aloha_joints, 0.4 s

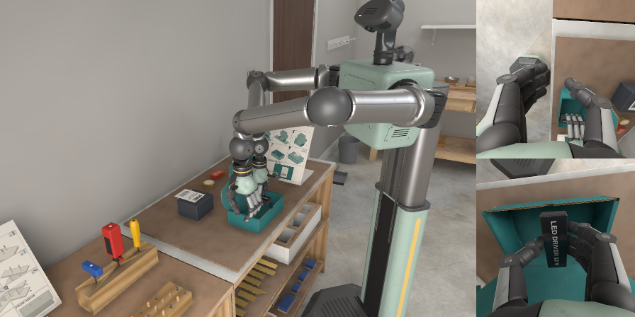R joints 89 30 -114 107 -66 -8 122, 454 -133 930, -1 0 -100, 72 69 0, 30, tips 0 -25 144, 23 24 146, 0 23 146, -23 23 146. L joints 101 19 -115 84 -70 13 -71, 582 116 1034, 0 1 -100, 69 -72 -1, 28, tips 0 24 145, 23 -22 147, 0 -22 147, -23 -22 147. Torso joints 863. Base. Camera 791 1058 1654, -19 -90 -40, -98 22 -3
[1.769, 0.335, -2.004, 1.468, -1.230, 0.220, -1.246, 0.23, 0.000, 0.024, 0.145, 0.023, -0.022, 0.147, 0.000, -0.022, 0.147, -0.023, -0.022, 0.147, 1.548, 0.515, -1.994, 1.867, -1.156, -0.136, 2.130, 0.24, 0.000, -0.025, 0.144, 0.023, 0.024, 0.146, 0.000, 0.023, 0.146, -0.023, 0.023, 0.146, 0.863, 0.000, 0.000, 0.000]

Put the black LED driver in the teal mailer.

[1.769, 0.335, -2.004, 1.469, -1.230, 0.220, -1.245, 0.23, 0.000, 0.024, 0.145, 0.023, -0.021, 0.147, 0.000, -0.022, 0.147, -0.023, -0.022, 0.147, 1.462, 0.498, -2.025, 1.762, -1.088, -0.177, 2.036, 0.12, 0.000, -0.004, 0.137, 0.023, 0.011, 0.142, 0.000, 0.011, 0.142, -0.023, 0.011, 0.142, 0.863, 0.000, 0.000, 0.000]
